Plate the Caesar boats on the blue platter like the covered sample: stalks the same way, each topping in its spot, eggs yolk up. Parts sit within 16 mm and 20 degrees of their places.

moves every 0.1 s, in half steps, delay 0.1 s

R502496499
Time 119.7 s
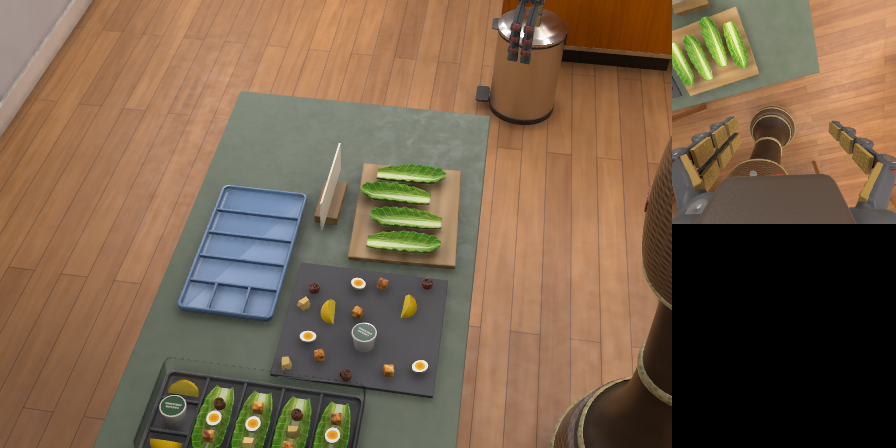C543 R594785689500600500537500593132e653645638

B502503500
B506509500
B512518500
B518528500
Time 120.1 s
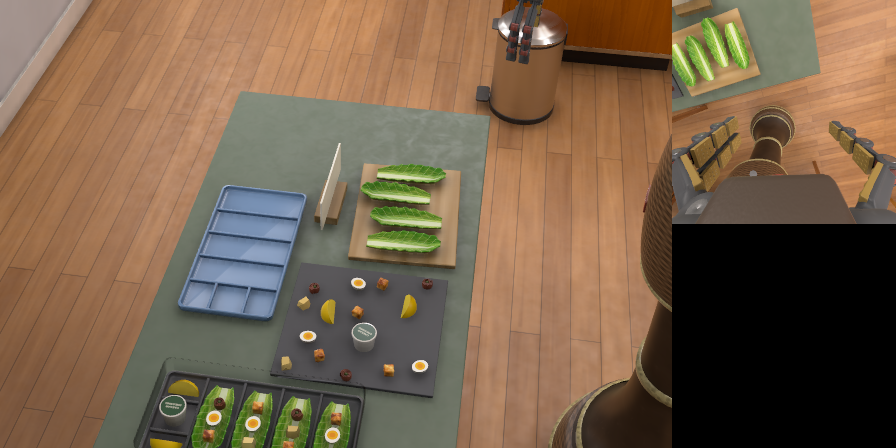C543 R592785688500600500537500593132e651645637

B523537501
B528545501
B532551501
B536555500
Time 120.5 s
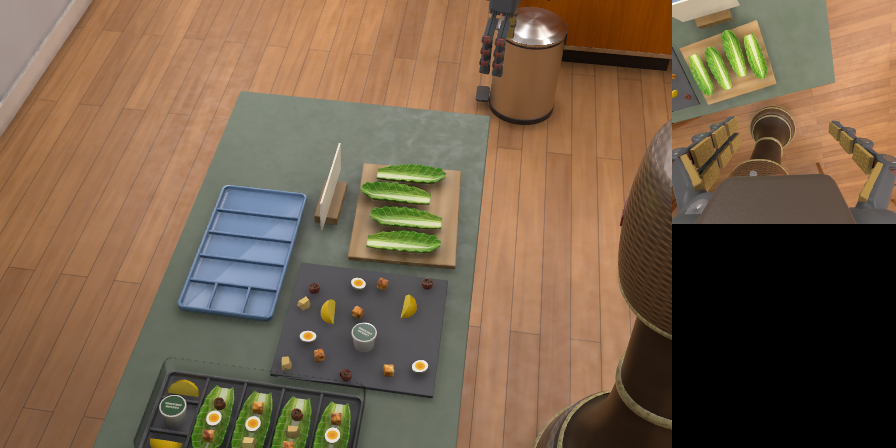C543 R576785676500600500537500593132e637645627

B538558500
B539560501
B538561501
B537559501
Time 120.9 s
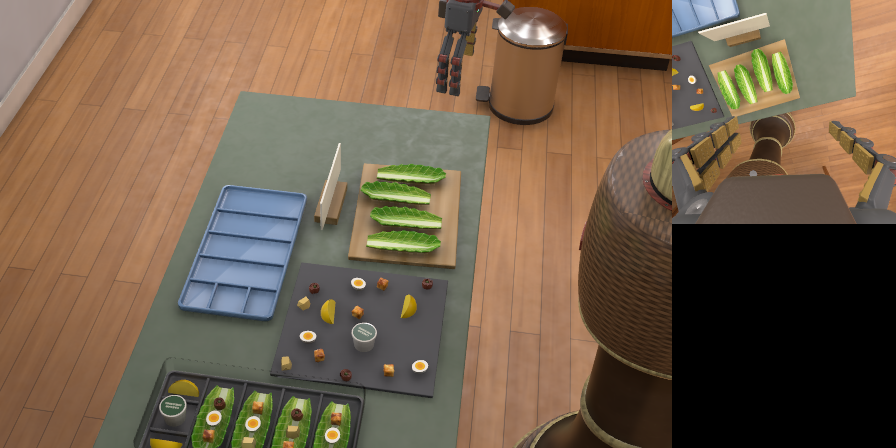C543 R556785662500600500537500593132e615645612

R505496496 B535555501
B532549501
B527543500
B522535500
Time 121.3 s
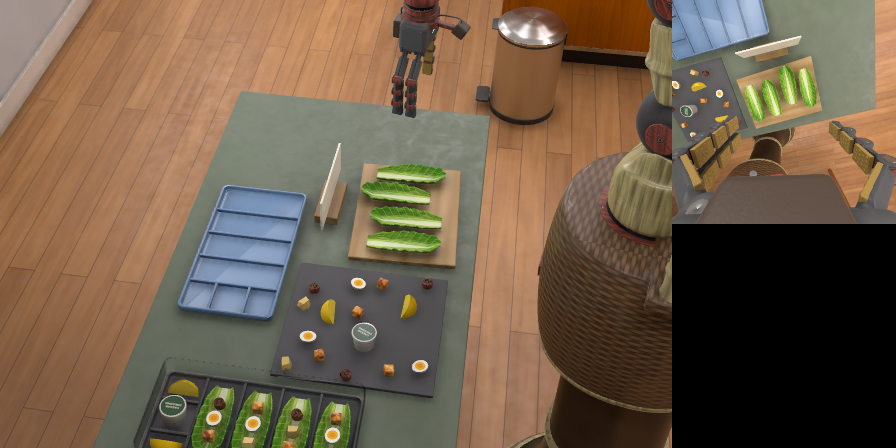C543 R533785645500600501537499593132e593645596

B517527500
B511517500
hold
hold
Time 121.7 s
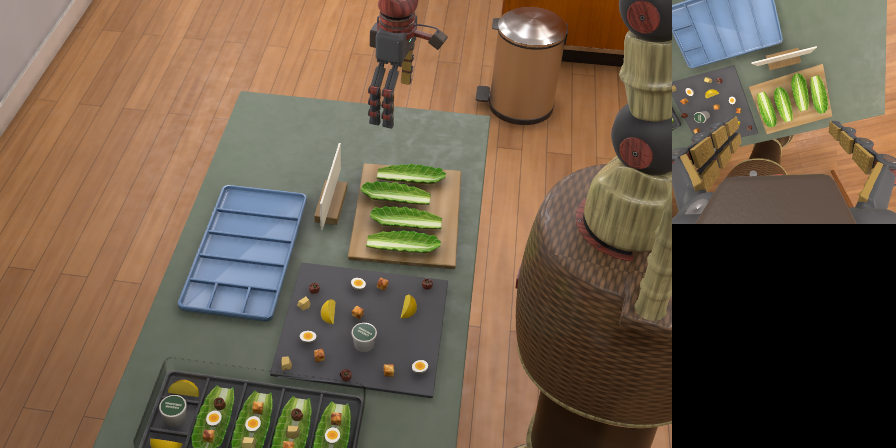C543 R522785637500600501537499593132e583645588

hold
hold
hold
hold
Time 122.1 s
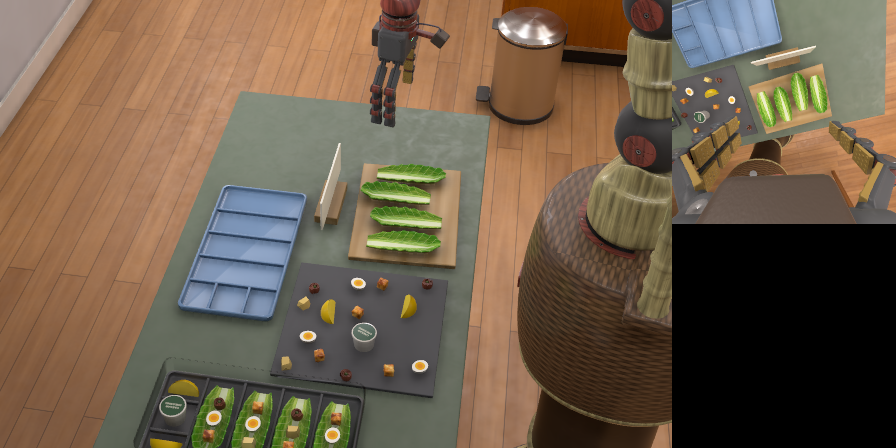C543 R523785638500600500537500593132e582645587

hold
hold
hold
R503504495500498500460
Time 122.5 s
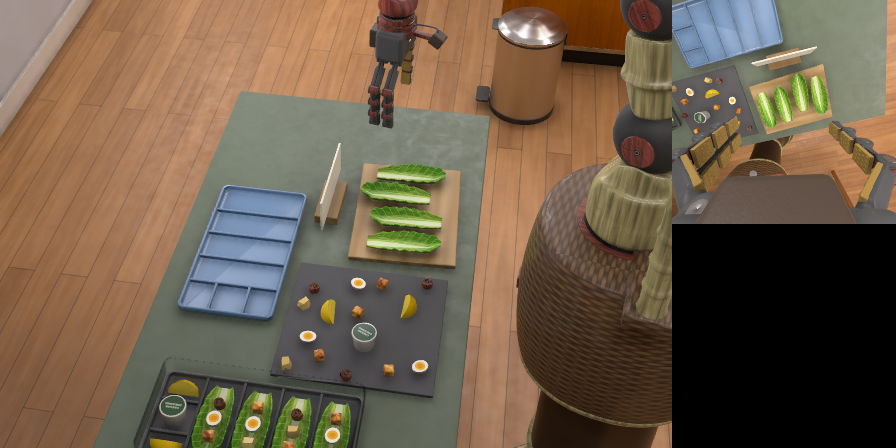C543 R522785638500600500537500593132e582645588

R500514487500496500460
R497540474500492500460
R496562464500488500500
R495588457500486500500
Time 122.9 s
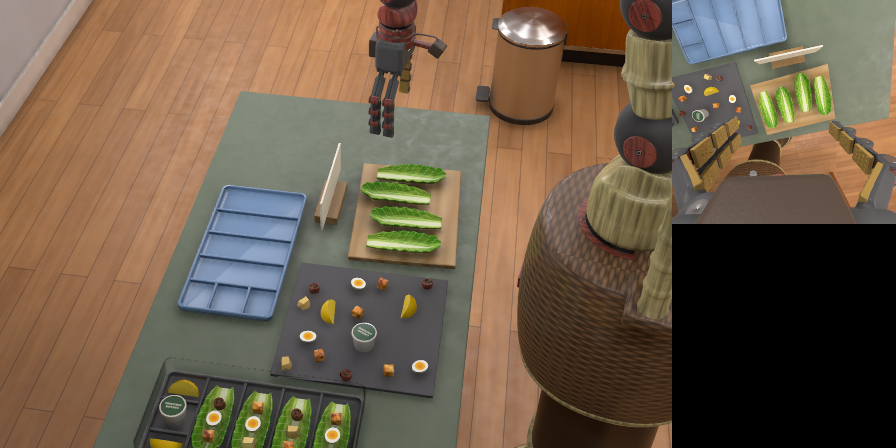C543 R522791634501600500533500594132e580646588

R494600455501484502460
R497612456501484502460
R498616457500484503460
R497622459500486503460
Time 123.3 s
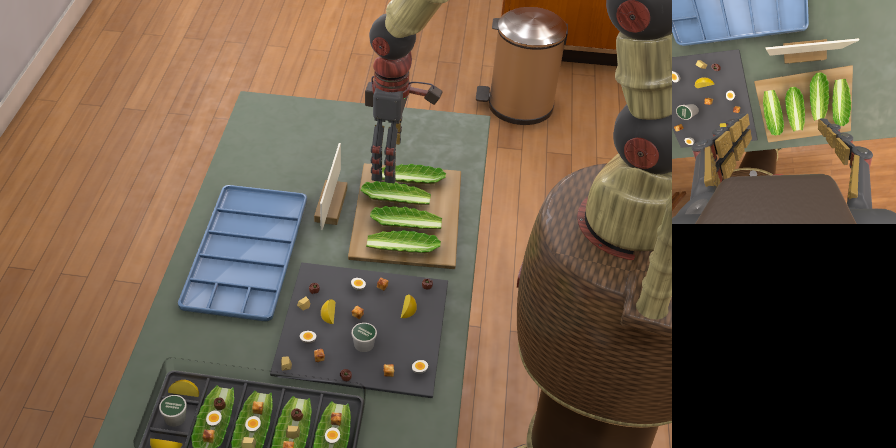C543 R520812626501600501523499597102e569654591

R496618461500486503461
R499592470501490502500
R499558480501494502500
R501524492500496503500
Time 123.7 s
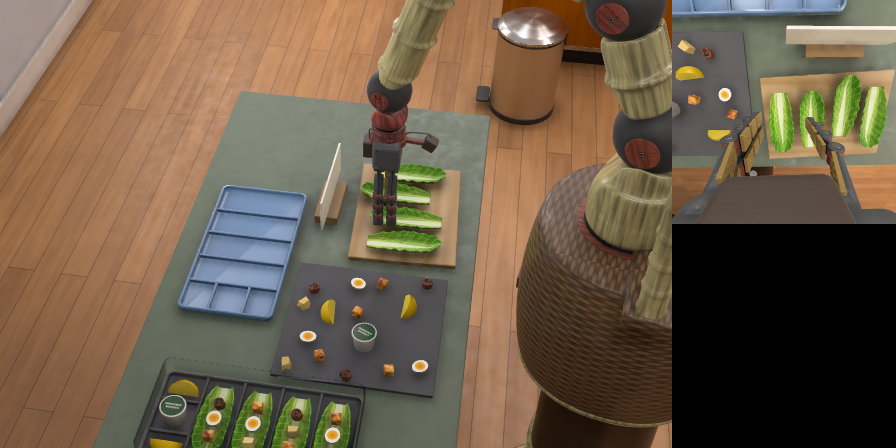C543 R519834619501600501514499599065e556669595

hold
hold
hold
hold
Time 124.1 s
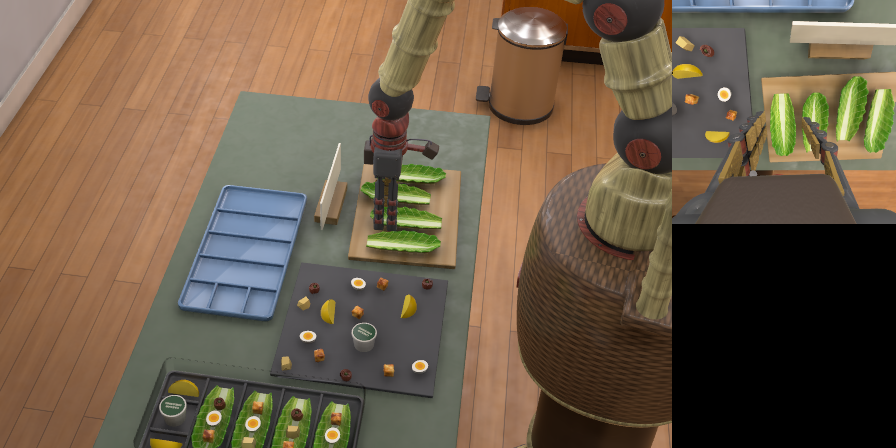C543 R519836618500600500513500599058e555671596

hold
R502496499
hold
hold
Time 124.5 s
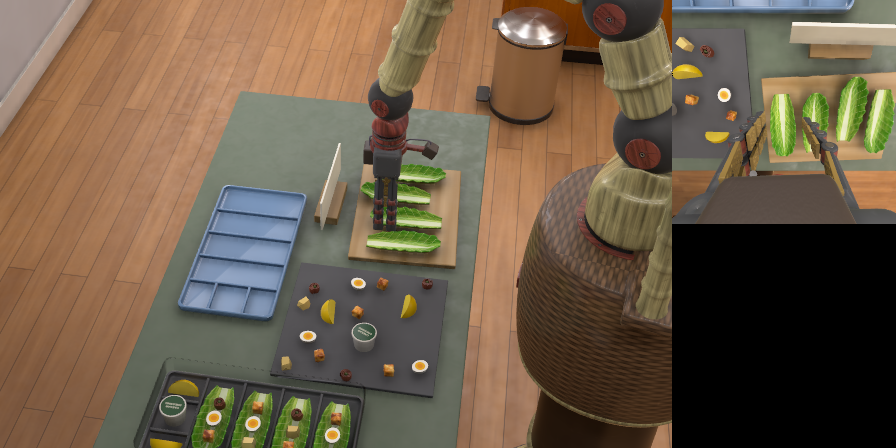C543 R519836618500600500513500599058e555671596

hold
hold
R500510497
R499524496
R501538494
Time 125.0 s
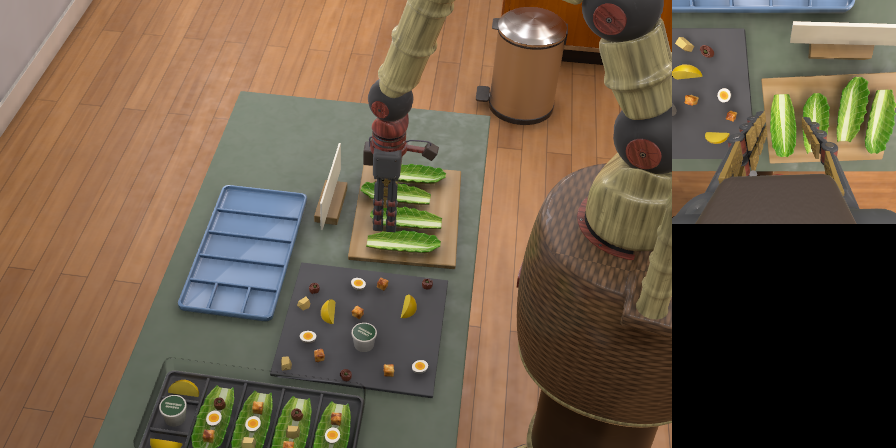C543 R519838618500600500513500599058e554671596

R502544499
R504544499
R501534502
R503526500
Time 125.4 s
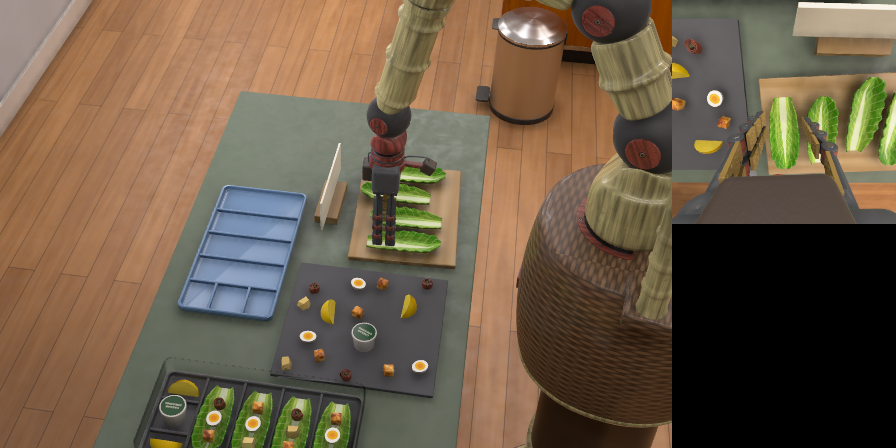C543 R519847618500600500513500599058e550679598

R504520499
R502514499
R500508500
hold
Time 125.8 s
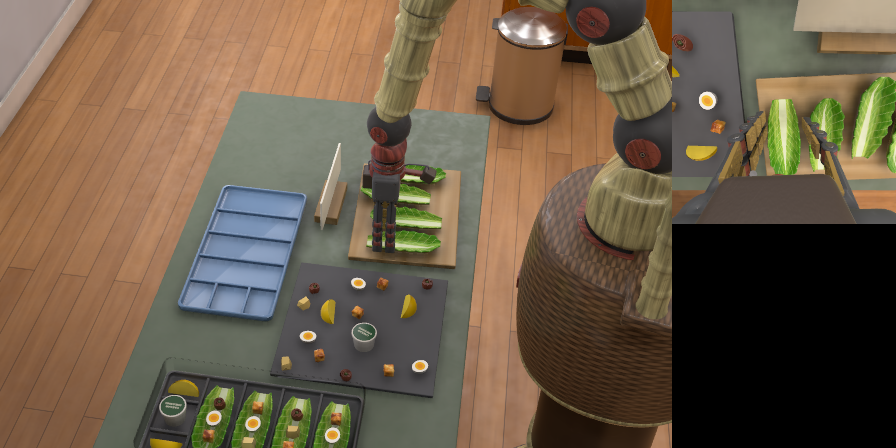C543 R519851618500600500513500599058e548683600

hold
hold
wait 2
R504498499
hold
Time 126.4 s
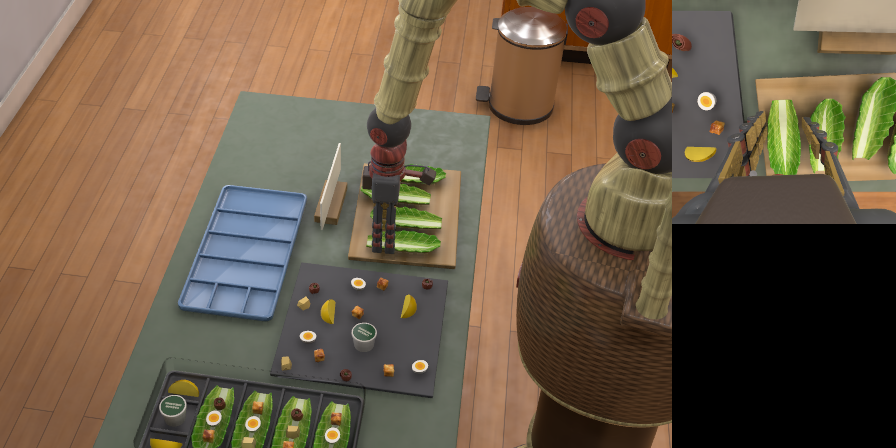C543 R519852618500600500513500599058e547683600

R504496499
hold
R502496499
hold
R502498499500500500486
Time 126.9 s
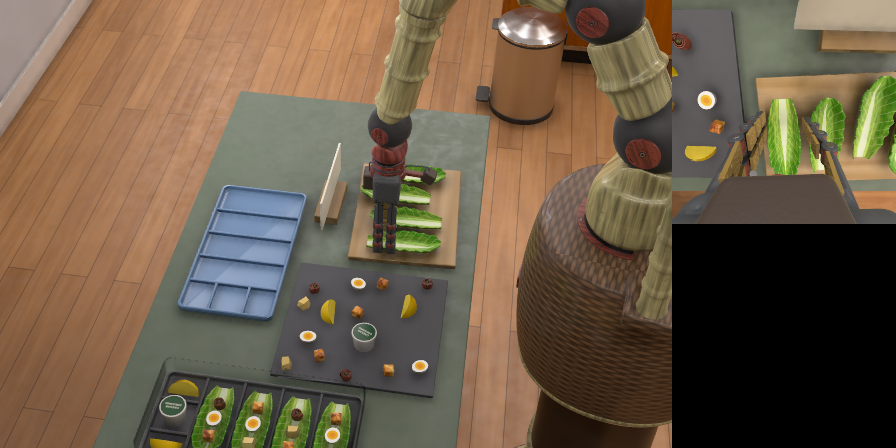C543 R519852617500600500513500599058e548683600

hold
hold
hold
hold
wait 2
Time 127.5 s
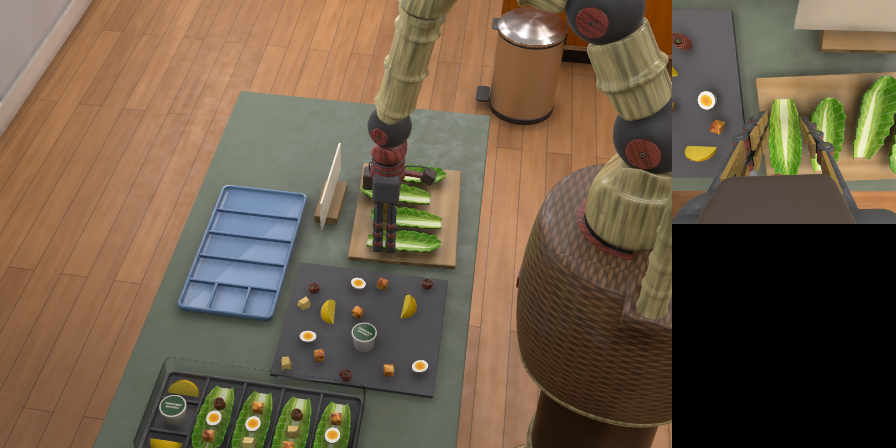C543 R519852617500600500513500599050e547683600

hold
hold
R501496502500500500496
R501486502
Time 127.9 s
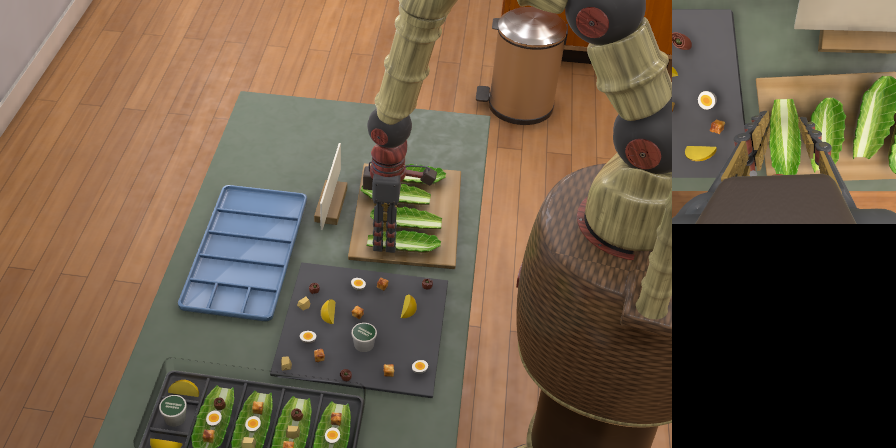C543 R519852617500600500513500599047e547683600

R502470499
R495448497
R479430494
R450418490500502500500
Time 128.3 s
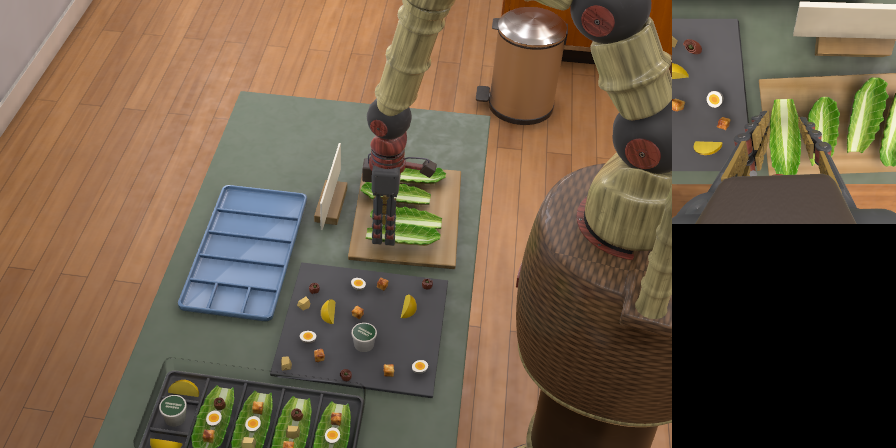C543 R518845617500600500513500599047e550679598

R415410482
R386412478499502498500
R375424474499502498500
R375448474
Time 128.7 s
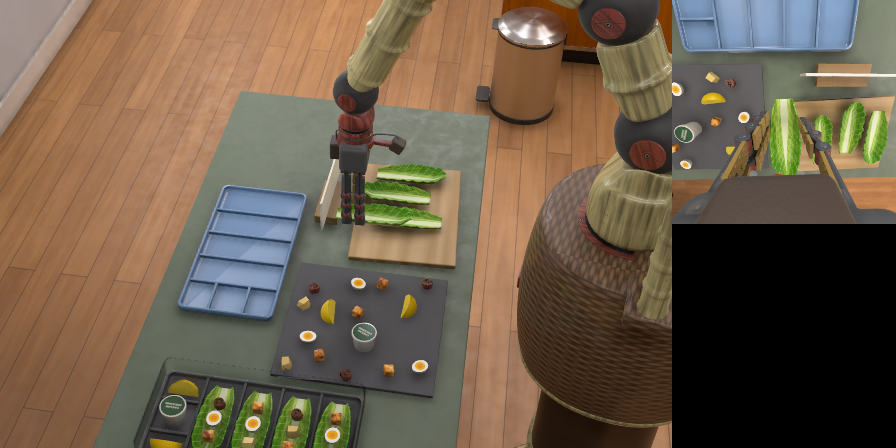C543 R500828614501600501514499599047e551670590

R377474474498504501500
R377492474
R377498474500502503500
R379502476500502503500
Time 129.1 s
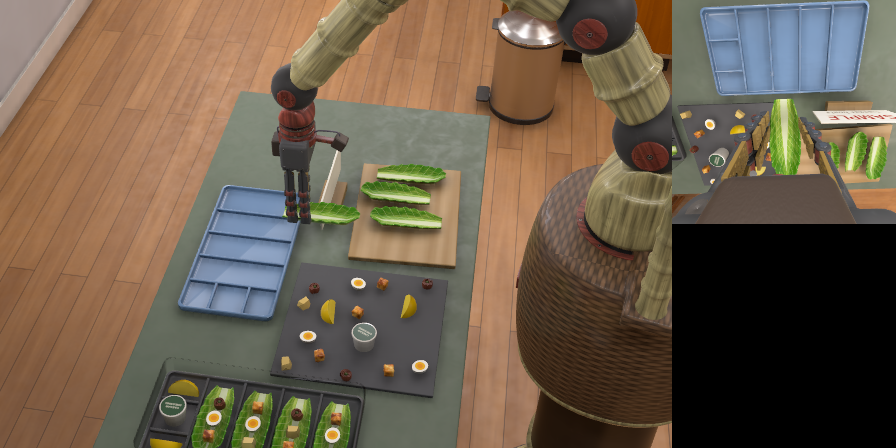C543 R477823609502600500517500599047e541674585

R379508476
R381530476500504503500
R383562478
R404584481
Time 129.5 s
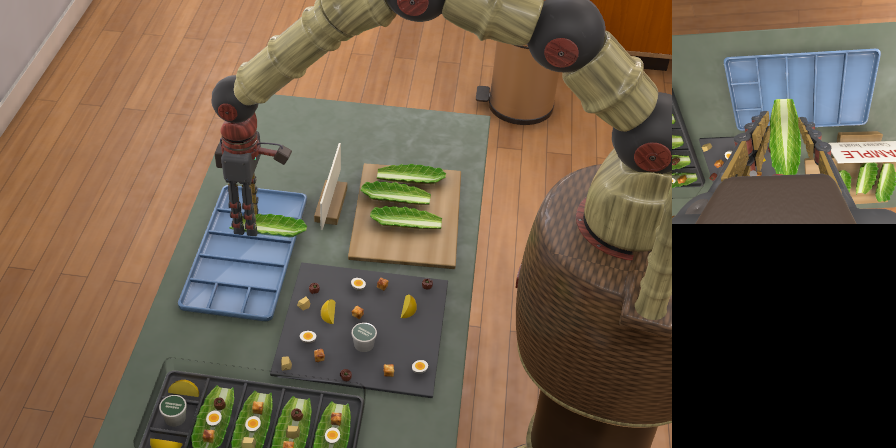C543 R452826604502600500518500598047e528688581

R433580488
R466554494
R492522499501502504500
hold
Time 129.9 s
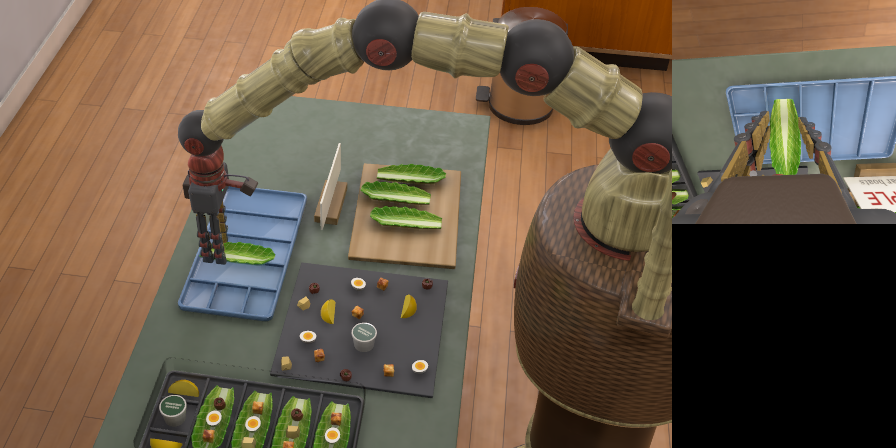C543 R435842601501600500519500598047e518709580

hold
hold
hold
hold
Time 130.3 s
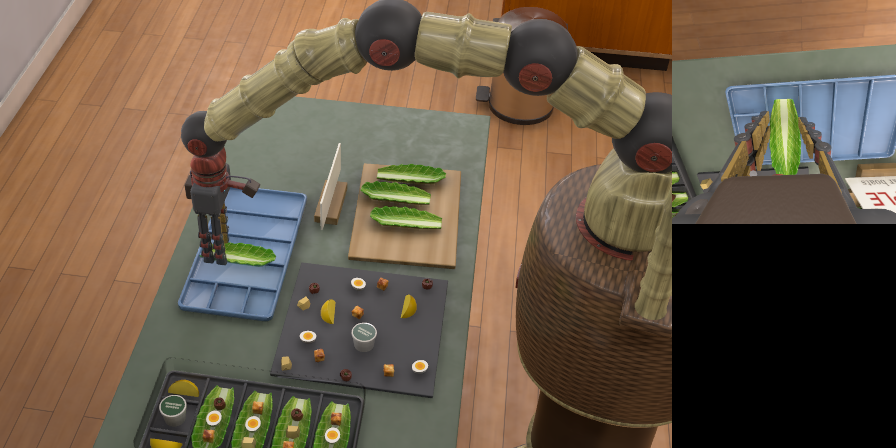C543 R436842601500600501520499598047e518709580

R503498503
R503498503
hold
hold
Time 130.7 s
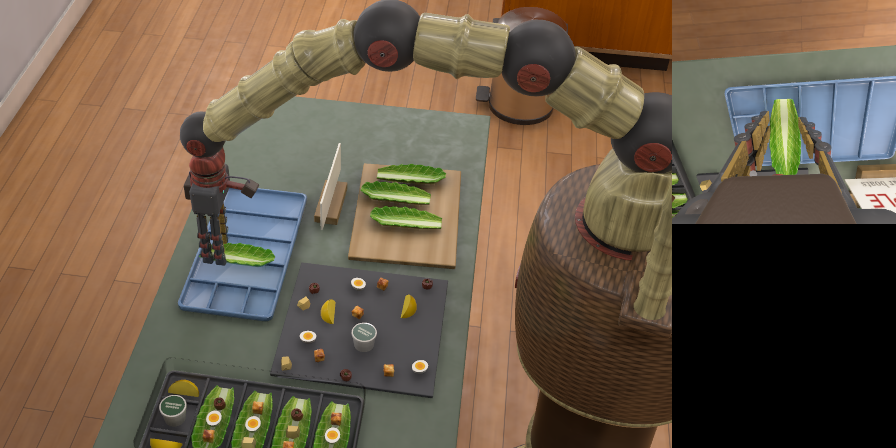C543 R436842601501600501520499598047e518710580

R498510501
R497526503
R498536501
R501532502
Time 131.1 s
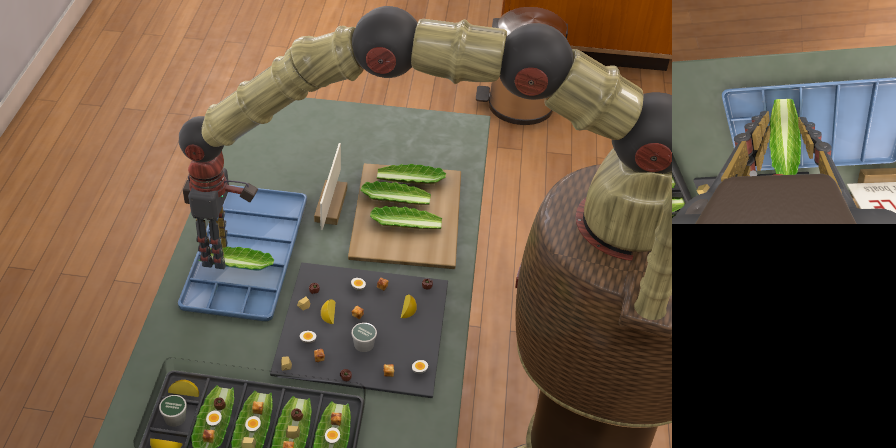C543 R435846601501600500520499598047e517713580

R504526502
R504518502
R506512501
R503506500
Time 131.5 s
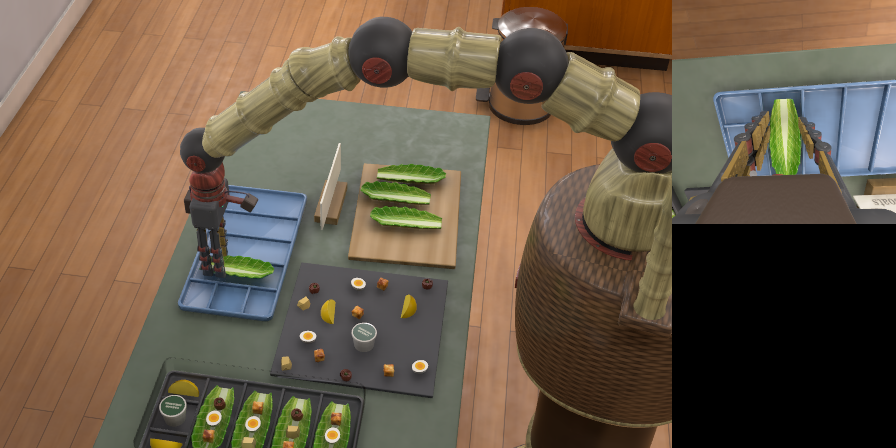C543 R435852601501600501520499598047e516718581

hold
hold
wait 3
R506496501
R507494499
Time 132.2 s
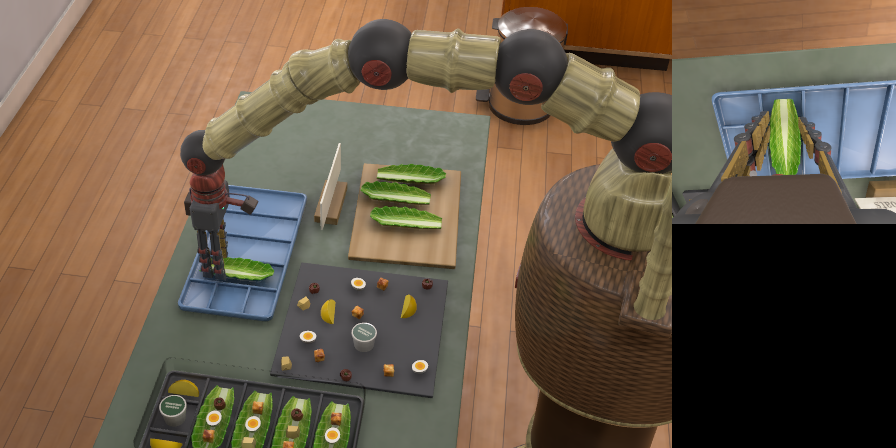C543 R434853601501600501520499598047e516719581

hold
hold
hold
R503496500498502501510
R503496500498502501508
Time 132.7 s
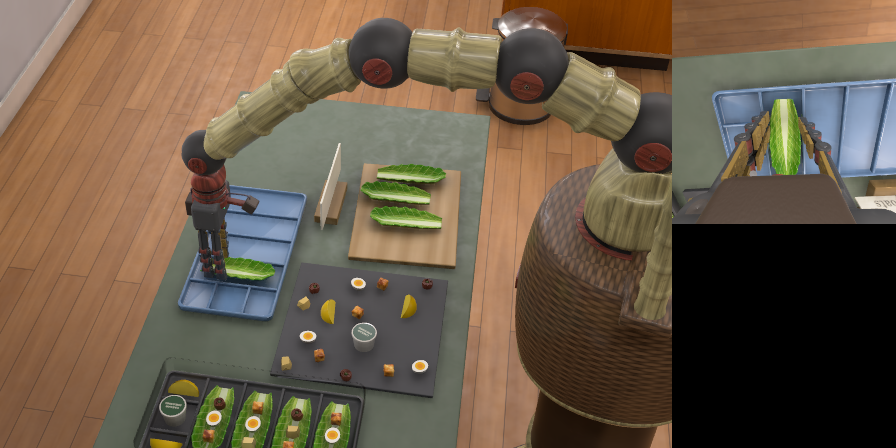C543 R435853601501600501520499598047e516718581

R504496502500500500500
hold
hold
hold
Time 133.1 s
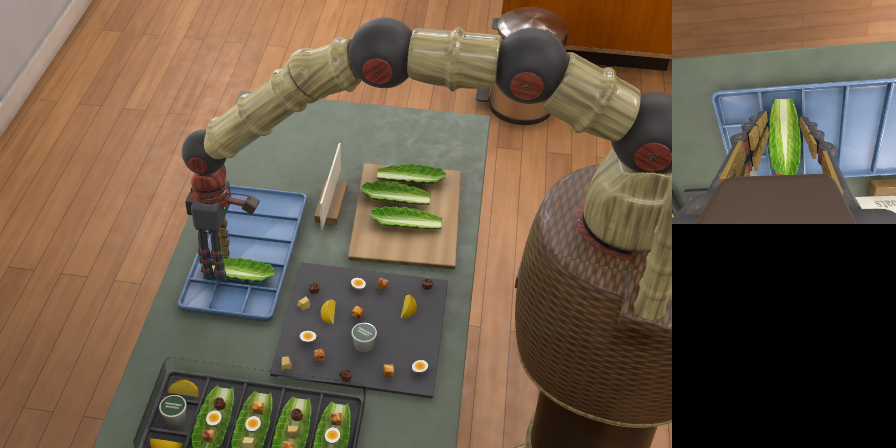C543 R435853601501600500520500598055e516718581

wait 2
R503476500500500500504
R504456502
R515434508
R538424518
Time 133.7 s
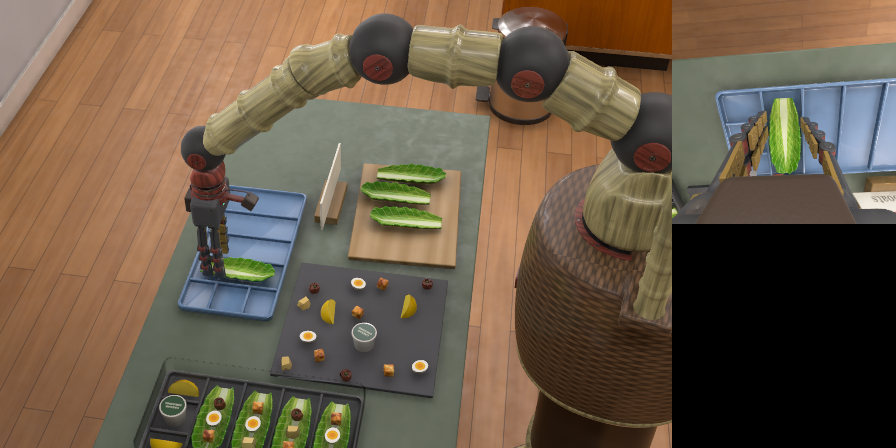C543 R435850601501600500520499598055e517715581

R568410535
R595404549
R613424557
R617452559499498498500
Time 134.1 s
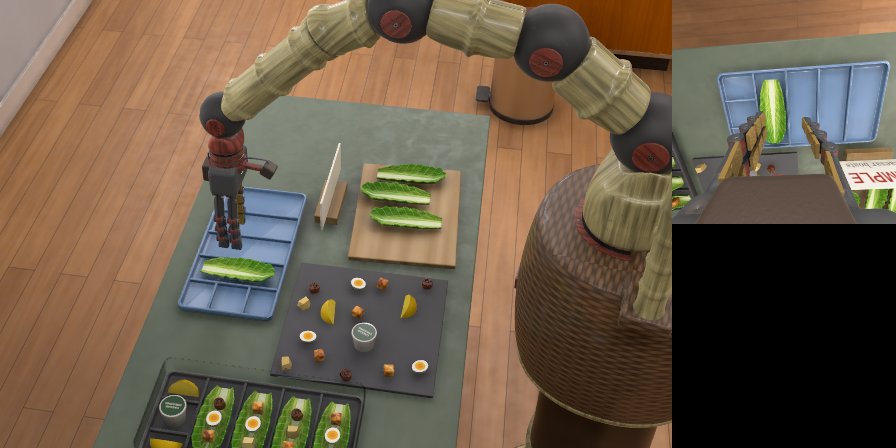C543 R447833607500600501520499598059e525695583

R620482559
R617494559
R620498559
R620496559
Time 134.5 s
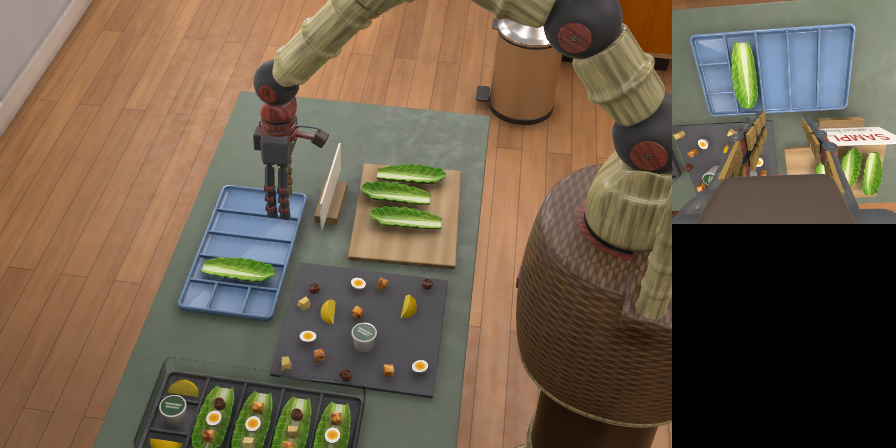C543 R470827619499600500519500598059e538681590

R620496559502498499500
R620496559
R619498559
R618498561
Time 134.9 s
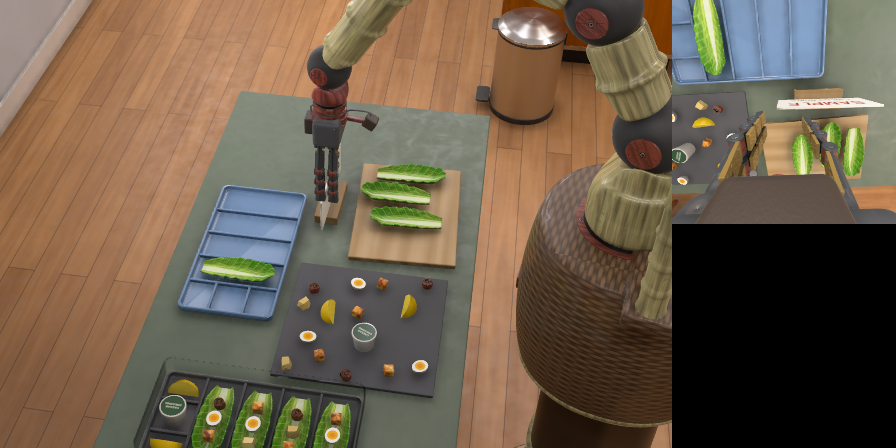C543 R491827629499600500518500598059e550674598

R618498558
R615500558
R614516556
R609536553500498497500
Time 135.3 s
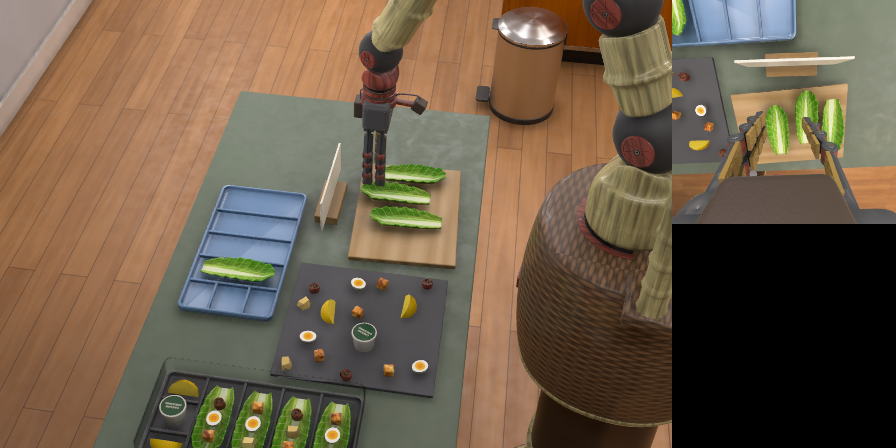C543 R518827643499600500518500598059e562669606

R583554540
R552560525
R523540509
hold
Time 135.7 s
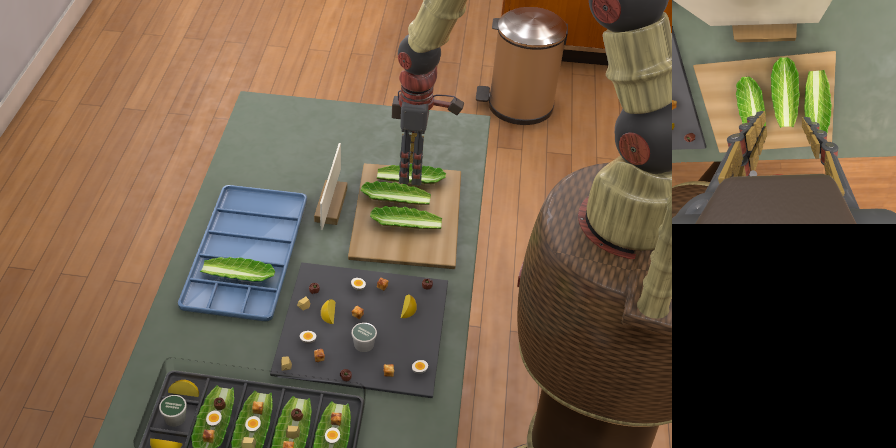C543 R535837652500600499517501598059e567675616

hold
hold
hold
hold
